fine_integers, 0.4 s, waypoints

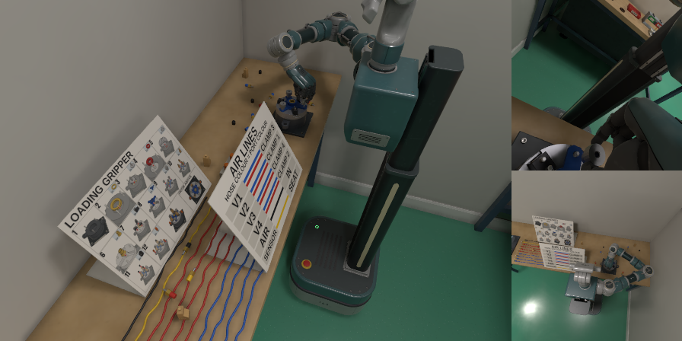R 289 -174 132, 0 0 -100, -99 17 0, 10, tips 15 31 124, 15 65 125, 6 45 62, -10 42 56, -22 41 51. Base. Camera 94 901 884, 23 -64 -73, -94 -34 0
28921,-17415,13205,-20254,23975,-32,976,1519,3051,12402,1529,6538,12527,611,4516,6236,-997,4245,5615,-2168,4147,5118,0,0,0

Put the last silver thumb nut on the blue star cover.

28647,-18070,13167,-20202,23906,356,0,1616,4147,12103,1676,5450,12235,611,4437,6292,-1010,4272,5599,-2096,4059,5190,1,8,2
